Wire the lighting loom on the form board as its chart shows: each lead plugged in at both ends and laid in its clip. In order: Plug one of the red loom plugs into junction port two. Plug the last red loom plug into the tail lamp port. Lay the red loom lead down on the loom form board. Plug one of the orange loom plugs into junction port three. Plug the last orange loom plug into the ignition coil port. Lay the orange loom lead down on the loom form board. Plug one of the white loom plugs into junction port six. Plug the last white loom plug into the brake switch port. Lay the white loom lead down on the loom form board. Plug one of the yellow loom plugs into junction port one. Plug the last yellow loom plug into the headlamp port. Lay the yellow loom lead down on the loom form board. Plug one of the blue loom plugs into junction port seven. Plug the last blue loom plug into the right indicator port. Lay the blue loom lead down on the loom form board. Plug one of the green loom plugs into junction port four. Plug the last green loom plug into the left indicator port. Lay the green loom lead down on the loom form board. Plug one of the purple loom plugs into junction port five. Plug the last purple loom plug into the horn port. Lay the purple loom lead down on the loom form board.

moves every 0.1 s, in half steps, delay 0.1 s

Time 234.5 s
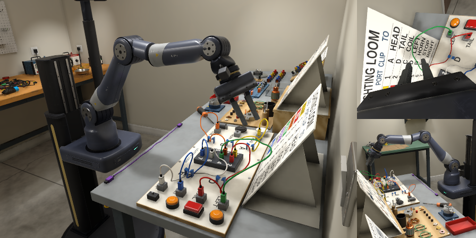C522 R546573418538583460408535485026e453527488

R527542492492478506500
R527550486495486504500
R522544483
R516534485
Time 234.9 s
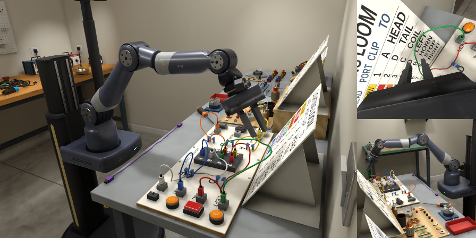C522 R553584416540584463410528466026e459535484

R511526489499500498500
R510522490
R505512493
hold
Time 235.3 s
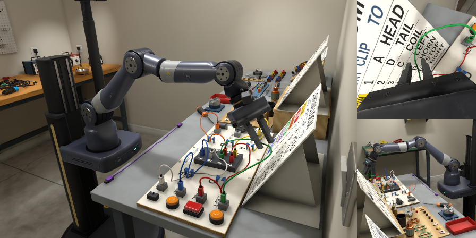C522 R556590413541583463410528466026e462538483

hold
R498498501500500500474
R498498501
hold
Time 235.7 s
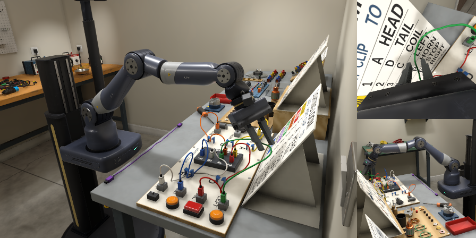C522 R556590413541583463410528466016e462538483

hold
hold
hold
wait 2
R490502503504510499500
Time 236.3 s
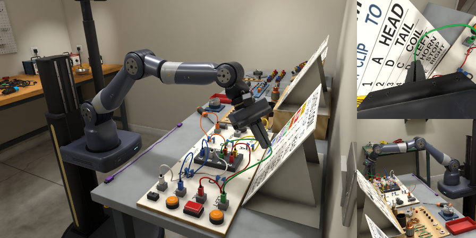C522 R556590413541583463410528466002e462538483

R481506505510522500500
R475508507513528500500
R471510508514532502500
R468512508516534500500
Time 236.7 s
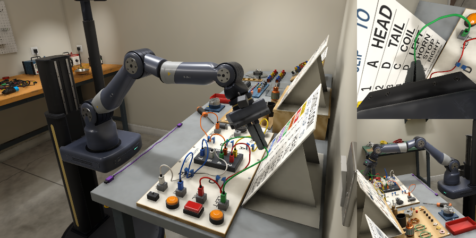C522 R552592414535586463406531483002e461537483

R469512509516534500500
R468512508516536500500
R469510509514534499500
R469512509514534499500
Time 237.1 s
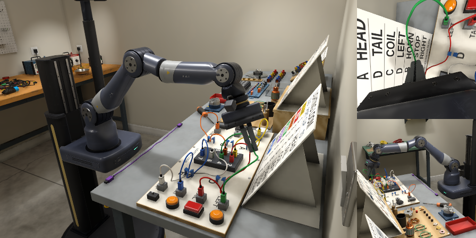C522 R547594416526590465405531508002e461537483

R469512509516534500500
R472510510516534500500
R470510511516534500500
R470512511516534500500
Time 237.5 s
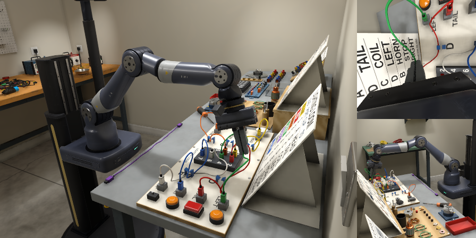C522 R540597417518594470411529536002e460536483

R470516511516534500500
R472520510516534500500
R472524510516536500500
R475532510516536500500
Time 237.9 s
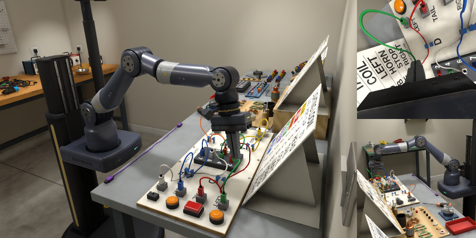C522 R535601419511597477424523560002e459536482

R477538510514534499500
R481546508514532499500
R485550507514528499500
R488544504510522500500
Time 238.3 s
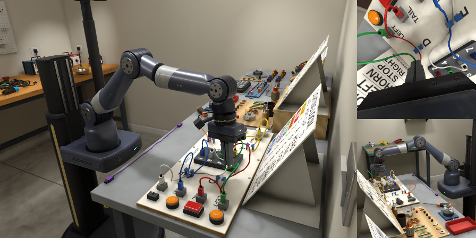C522 R530609421507599486442515580002e459538480

R491526505506514501500
R495512504503506500500
hold
hold
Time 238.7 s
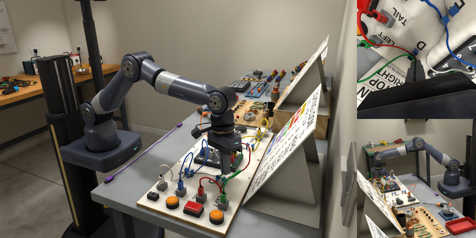C522 R528616422505599491452510587002e460540478

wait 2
R498504501
R498510504
R498516504501500502500
R498518501
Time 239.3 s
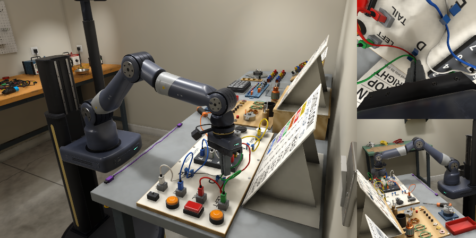C522 R528618422505599491452510587002e460540478

R500520500
R500516500
R503510498
R506502495
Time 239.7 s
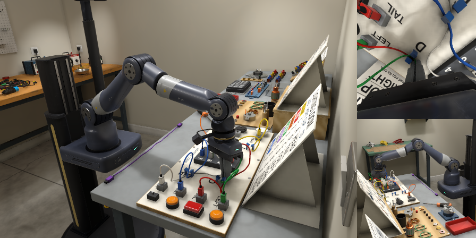C522 R529622422504600492452510587002e461542478

R506498495
R502498499
hold
hold
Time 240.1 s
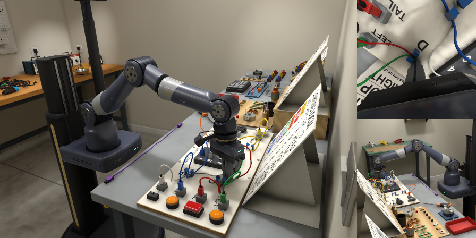C522 R530622422504600492452509587002e462544477

hold
hold
R498498501500500500510
hold
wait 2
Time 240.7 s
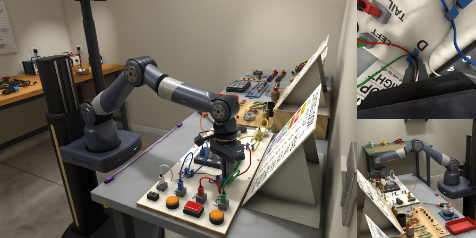C522 R530622422504600492452509587012e462543477

R498486501
R497462502
R497448505
R497448505
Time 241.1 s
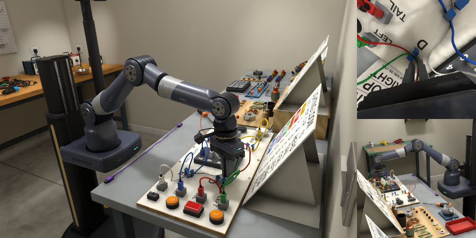C522 R530619422504600492452509587012e462542477

R495464504
R497480502
R498494501
hold
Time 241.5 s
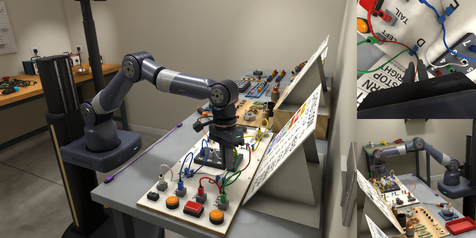C522 R529611423504600492452509587012e460540479

hold
hold
R496468501495498504500
R490436503490494510515
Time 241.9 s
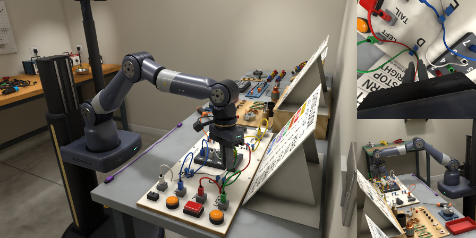C522 R529611423504600491451509587012e460540479

R479416509487490516500
R465414510485488520500
R437434514485488520500
R408460516485488520500
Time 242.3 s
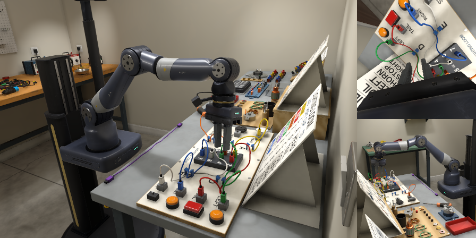C522 R522592425492598480443512581027e457532485

R395480519485488520500
R395490519485488520500
R394494518486490518500
R395492519485490517500
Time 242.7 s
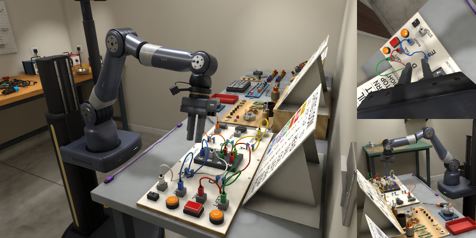C522 R499590428481593468434512574027e443517495

R395492519485490517500
R394492520486490518500
R394494518486490518500
R397498518486488518500
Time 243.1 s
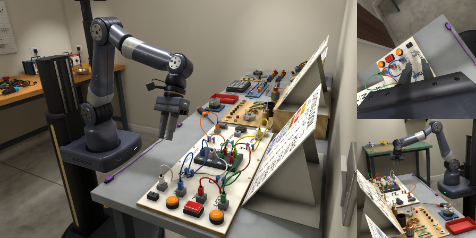C522 R476588432472585455427512567027e428508504

R400508518485488520500
R402520519485490520500
R408534519485490520500
R415548519485490520500
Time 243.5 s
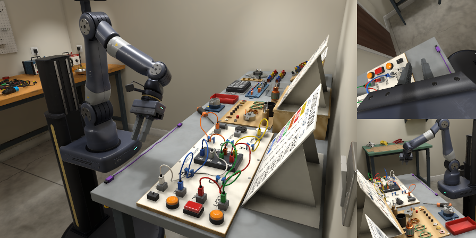C522 R457591436466576445421509561027e419505510

R422558518486490518500
R430566517486490518500
R436570515488490517500
R446566509488490514500
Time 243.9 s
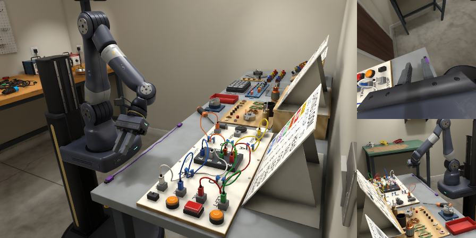C522 R441605439461564434415503553027e417504512

R464558503492492512500
R483548495495496507500
R495528494
hold
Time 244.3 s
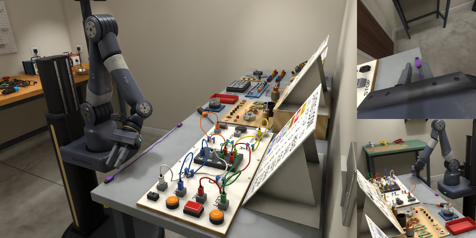C522 R435617439460558429413500549027e426507505

R498498501500500500500
hold
hold
hold
R492512486500500500496
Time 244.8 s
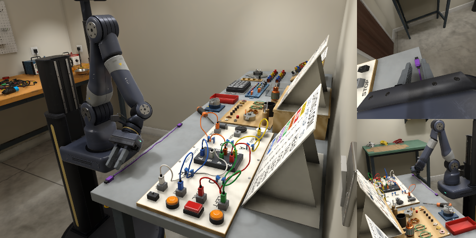C522 R434617439460558429413500549027e427508504

R485524474
R486526476
R492522486
R495520494
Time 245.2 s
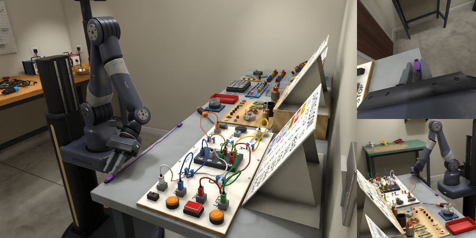C522 R432621435460557429413500549023e430510500

R498518497
R499510498
hold
hold
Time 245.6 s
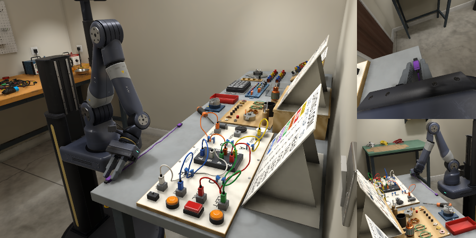C522 R432624434460557429413500549023e432512496

R498500501500500500477
hold
hold
hold
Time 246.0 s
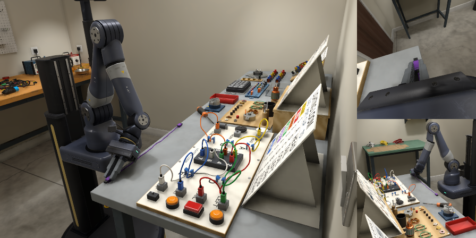C522 R432625434460557429413500549014e433512496

hold
hold
R500468500502506493500
R501434502505512483500
R504416505506518475500
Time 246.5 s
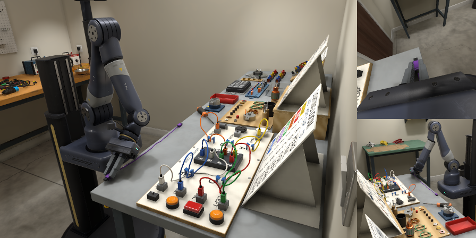C522 R432620434460560431414503552013e430510498

R507410505506520472500
R508406504508522471500
R509406505509522473500
R515412506509522473500
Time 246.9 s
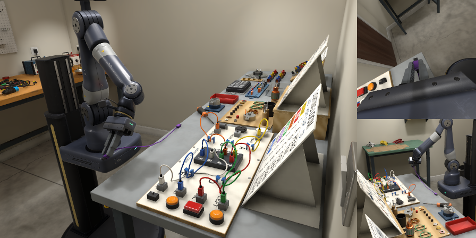C522 R433600435464571440425517564013e411503514

R521418507508522471500
R530430509508522471500
R540438512509522470500
R552450515509520470500
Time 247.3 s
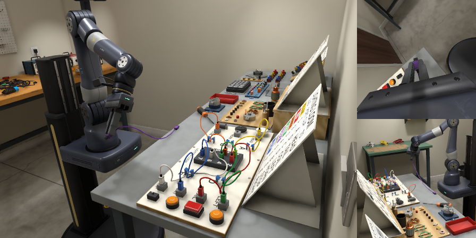C522 R439583438472582450442527577013e402502523

R564460516508520471500
R576474519508522471500
R586486521508522471500
R591492522509522470500
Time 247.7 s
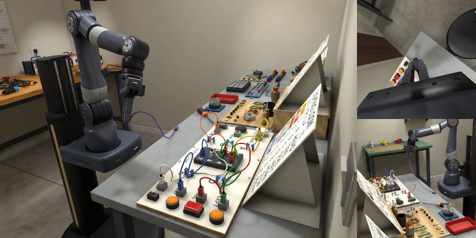C522 R454575442484590459461532586013e403502522

R595496524509520470500
R598498524508520471500
R600498526508520471500
R601498525509522470500
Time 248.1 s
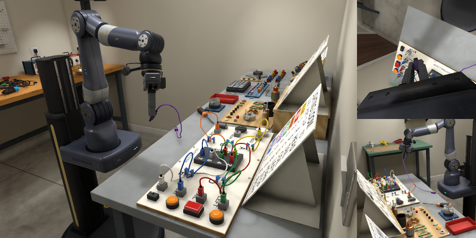C522 R475574447498594466483533593013e409503518

R598498524509522470500
R600498523508520468500
R597498523508520468500
R591504522509520470500
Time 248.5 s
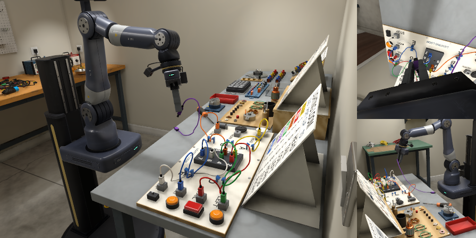C522 R500574454517595472508527596013e419504513

R585514520508520471500
R574530516506522469500
R561546513508522468500
R546564510508520468500
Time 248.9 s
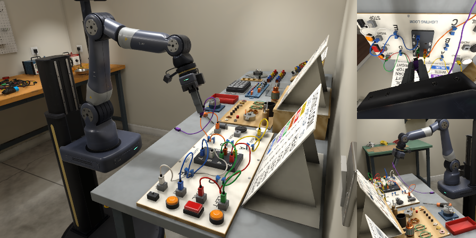C522 R515578457531592474526518595013e424506512

R536578507508520471500
R529586505508522471500
R522586503506520472500
R512580503504514479500
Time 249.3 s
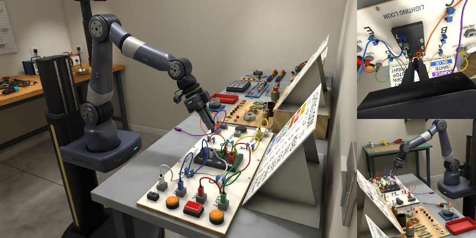C522 R524598459547584473545503589013e430508509

R507570502503508488500
R501556502
R498540501
R497520500
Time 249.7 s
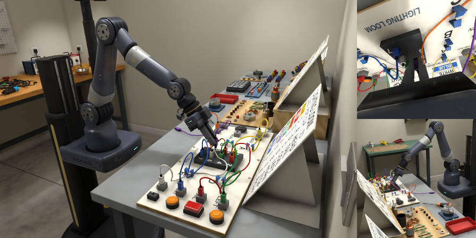C522 R525610459551581472548500588013e435510506

R497506500500500500500
hold
hold
hold
R499506498502500499500
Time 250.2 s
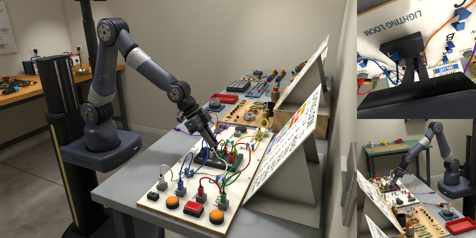C522 R525611459551581472548499588013e436511506

R499512498
R500514500
R498512501
R498514501
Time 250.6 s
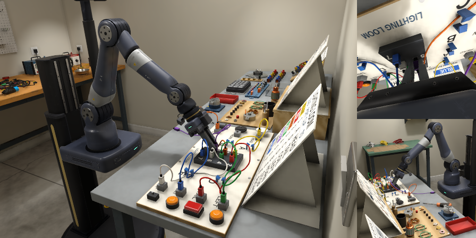C522 R525614459552581473548499588013e438512505

R499516498
R499514498
hold
hold
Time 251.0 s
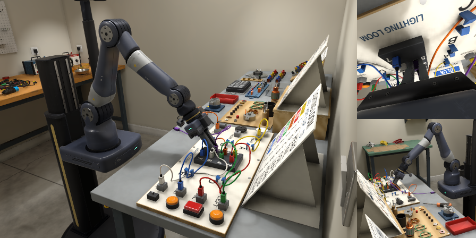C522 R525615459552581473548499588013e438512504

hold
R502514499
R502518499
R503522498
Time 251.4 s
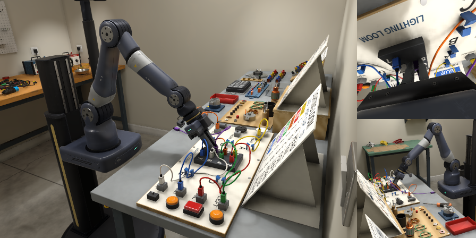C522 R525616459552581472548499588013e439512504

R503526498
hold
hold
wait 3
R503524498
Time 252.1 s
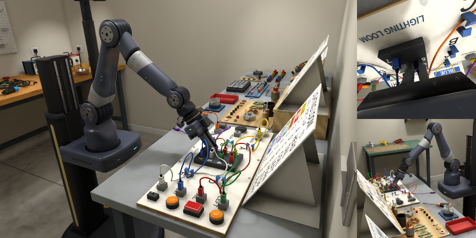C522 R525616459553580472548499588013e439512504

R502516499
R499506498
R499500498
R499498498
hold
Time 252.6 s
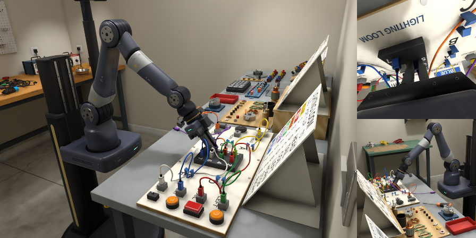C522 R525616459552581473548499588013e439512504

hold
R499498498500500500510
hold
hold
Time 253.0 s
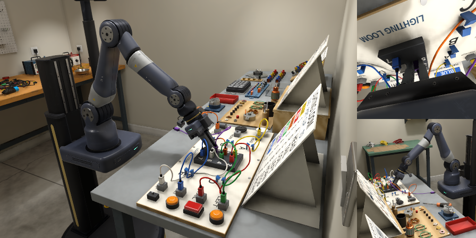C522 R525616459551581473548499588022e439512504

R498500501
R491484505
R477458513
R464440526504502502540
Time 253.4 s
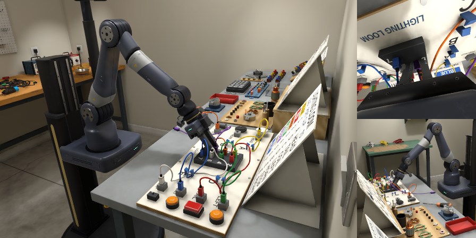C522 R524613460551581473548499588023e435510506

R457438542513508507540
R458446551521512514540
R467466552525514516500
R475480553528514516500
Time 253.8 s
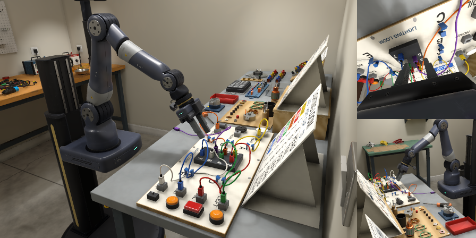C522 R516601469544587479554493584048e424506513

R477484554529516518500
R477484554529516520500
R475484553528514519500
R477484551529514518500
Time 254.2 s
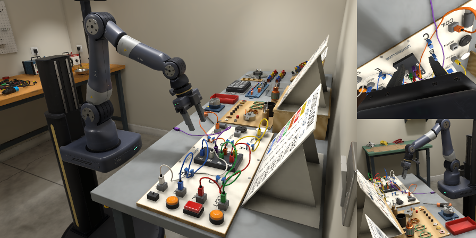C522 R511598479532594492564485576065e423505514

R477484554529516518500
R478484553529516518500
R478482553528516516500
R477484551529516518500
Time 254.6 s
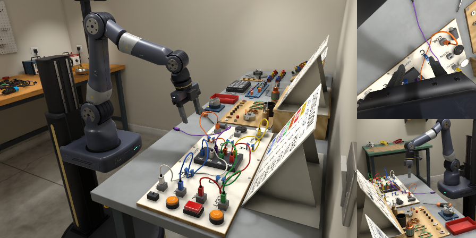C522 R506595491519598510574479564065e423505515

R477484551528514519500
R477486551528514519500
R478492550528514516500
R480498549528516516500
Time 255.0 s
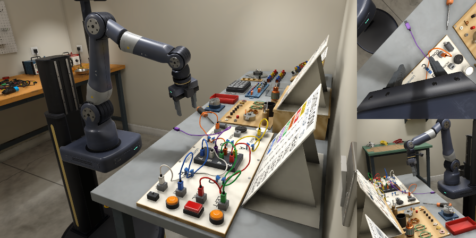C522 R501591504507595531585478549065e423505515

R479502547529516518500
R479508545529516518500
R479516542529516518500
R479524542529516518500
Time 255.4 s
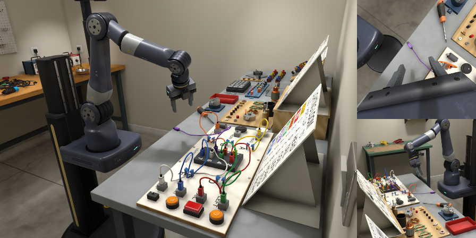C522 R497592514500587550592481533065e426506513

R481528538528516516500
R482532535526514517500
R482534535528514519500
R483536534528514516500
